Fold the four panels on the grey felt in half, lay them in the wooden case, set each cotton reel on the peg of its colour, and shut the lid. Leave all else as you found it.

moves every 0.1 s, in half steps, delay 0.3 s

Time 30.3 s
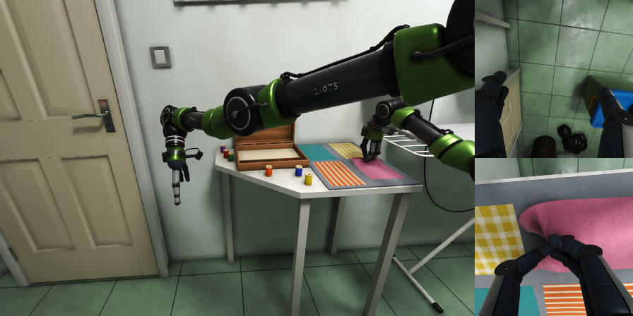C523 R637599464500600501506501400000t500490644i512501645m488501645e664567367 L449597411500600500506500400126t500575645i512426647m488426647e508524368

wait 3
R502500498
R502502498
hold
R502502498
R502502498
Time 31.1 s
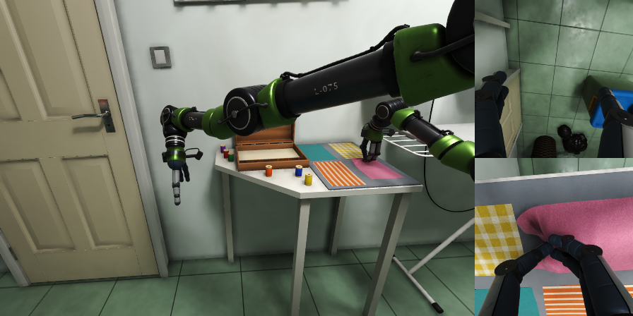C523 R637600464500600501506501400000t500490644i512501645m488501645e664567367 L449597411500600500506500400126t500575645i512426647m488426647e508524368

R502504498
hold
hold
hold
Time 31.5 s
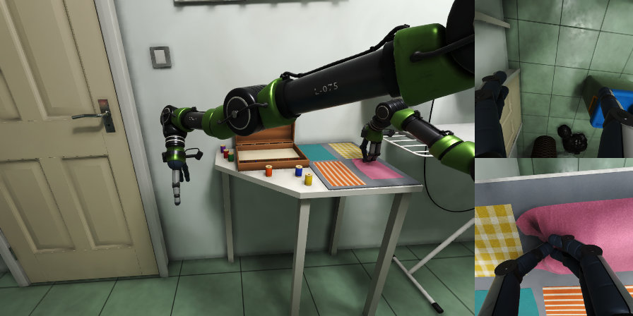C523 R637600464500600501506501400000t500490644i512501645m488501645e664567366 L449597411500600500506500400126t500575645i512426647m488426647e508524368

Rt500525485i500482489m500482489
Rt500512493i500495495m500496495
Rt500493500i500515500m500516500
Rt500483502i500523502m500522502
Rt500479503i500525502m500525502
Ri500520502m500520502
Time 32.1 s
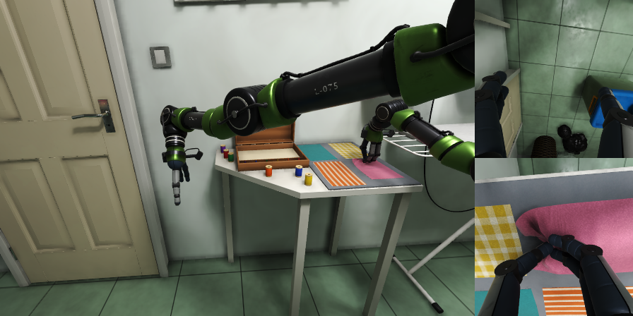C523 R637601464500600501506501400000t500491644i512502645m488501645e664567366 L449597411500600500506500400126t500575645i512426647m488426647e508524368

Rt500490501i500515501m500515501
Ri500510500m500510500
Rt500498500
Rt500509498i500494499m500495499
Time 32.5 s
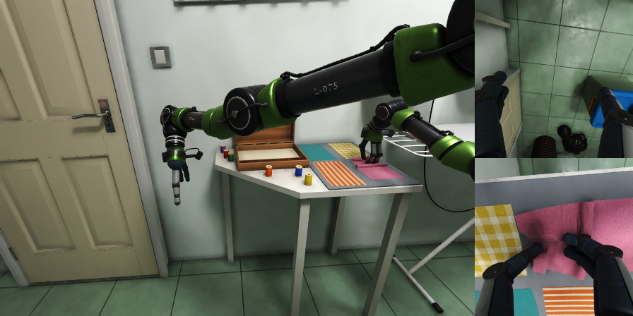C523 R637600464500600501506501400033t500474645i512524646m488523646e664567366 L449597411500600500506500400126t500575645i512426647m488426647e508524368

Rt500520494i500484497m500484497
Rt500529489i500475494m500475494
Rt500524490i500478494m500478494
R500500500t500511496i500488497m500488497
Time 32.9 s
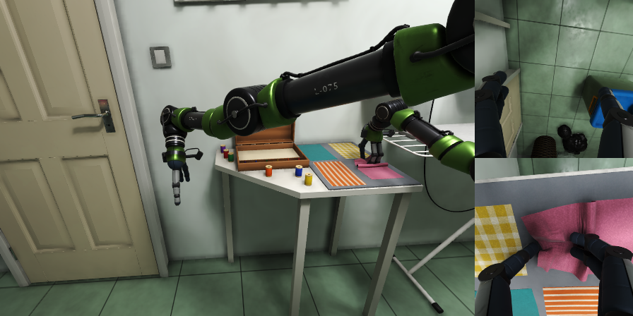C523 R637601464500600501506501400043t500471645i512530646m488530646e664567366 L449597411500600500506500400126t500575645i512426647m488426647e508524368

R500500498t500499503i500497501m500498501
R500502498t500493506i500502503m500503503
R502502498t500492506i500504503m500505503
R502504498t500493505i500504503m500504503
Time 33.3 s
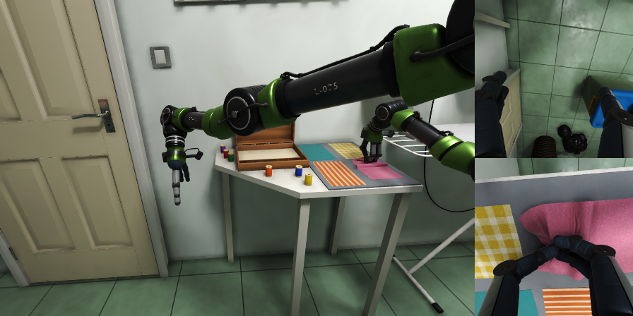C523 R637601464500600501506501400000t500498636i512507641m488507640e664567366 L449597411500600500506500400126t500575645i512426647m488426647e508524368

Rt500495503i500504502
Rt500496502i500504502m500503502
Rt500496502m500503502
Rt500496502i500504502
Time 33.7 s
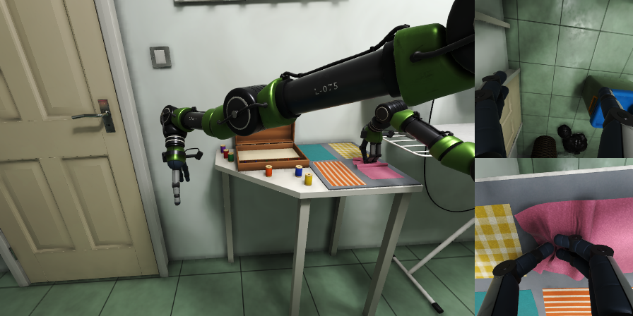C523 R637601464500600501506501400001t500491642i512509643m488510643e664567366 L449597411500600500506500400126t500575645i512426647m488426647e508524368

R503504496t500496502
R503504496
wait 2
R502494498
R502488498498500500500t500496502i500504502m500504502
R504476501t500495502i500504502m500504502
R504468503498500500500t500496501i500503501m500503501
R503464507m500502500
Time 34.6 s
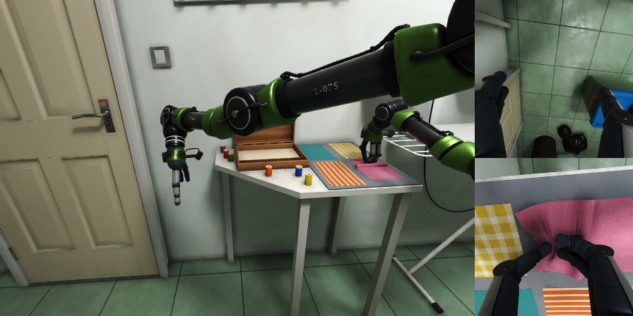C523 R637601464500600501506501400005t500489644i512511645m488511645e664567366 L449597411500600500506500400126t500575645i512426647m488426647e508524368

R502466512
R502470516
R501476518
hold
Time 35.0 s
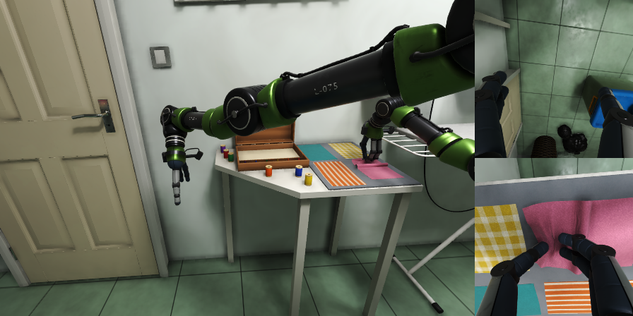C523 R637597465500600500506500400015t500483646i512515647m488515647e663566368 L449597411500600500506500400126t500575645i512426647m488426647e508524368

R501492506
hold
hold
hold
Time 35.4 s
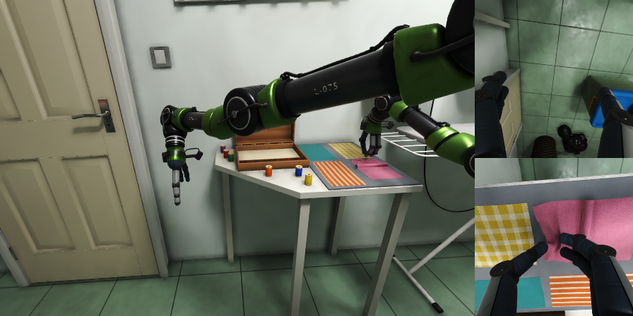C523 R637593468500600500506500400016t500483646i512516647m488516647e663563371 L449597411500600500506500400126t500575645i512426647m488426647e508524368

R501502504t500502499i500498499m500499499
R501506510t500507497i500494498m500495498
R500512516t500503499i500498499m500498499
R499518518t500507497i500494498m500495498
R500524514t500511496i500491497m500491498
